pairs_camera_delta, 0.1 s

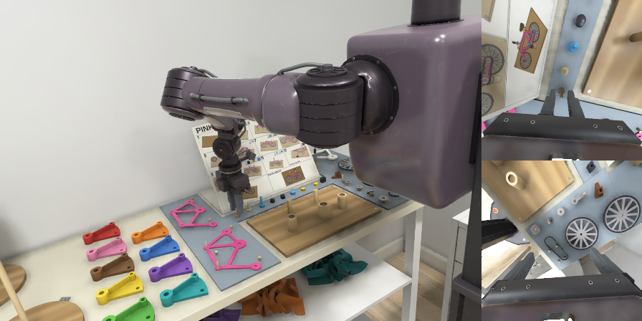R 454 -37 1094, 13 92 36, 3 -37 93, 110. L -12 147 1092, 13 92 37, 62 22 -76, 22. Base. Camera 1376, -13 -92 -37

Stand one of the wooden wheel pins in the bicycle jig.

R: position x=+0 y=+0 z=+0 | L: position x=+0 y=+0 z=+0 rotation rx=-0.2 ry=-0.4 rz=-0.2 grip=-22 | base forward=+0 left=+0 turn_left=+0.0
